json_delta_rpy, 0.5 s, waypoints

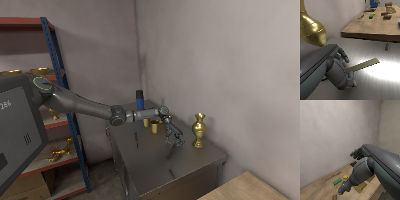R 607 -425 501, 61 44 -66, 76 -57 33, 114, tips 18 -13 147, 25 124 148, 5 125 149, -15 125 145, -33 123 122. L 733 418 15, -21 -35 -92, -86 50 1, 21, tips 20 -29 128, 20 -83 129, 8 -52 88, -12 -48 78, -26 -47 71. Camera 527 -390 653, 7 94 -34, 99 -10 -5

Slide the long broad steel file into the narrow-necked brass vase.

{"right": {"position": {"x": 0.1, "y": 0.2, "z": 0.0}, "rotation": {"roll": 0.0, "pitch": -0.1, "yaw": 0.0}}, "left": {"position": {"x": -0.8, "y": 0.1, "z": -19.1}, "thumb": {"thumb_x": 0.3, "thumb_y": 0.6, "thumb_z": -0.2}, "index": {"index_x": -0.5, "index_y": 0.1, "index_z": 0.0}, "middle": {"middle_x": -0.7, "middle_y": 0.2, "middle_z": -0.7}, "ring": {"ring_x": -0.1, "ring_y": 0.0, "ring_z": 0.1}, "little": {"little_x": 0.4, "little_y": 0.0, "little_z": -0.1}}}
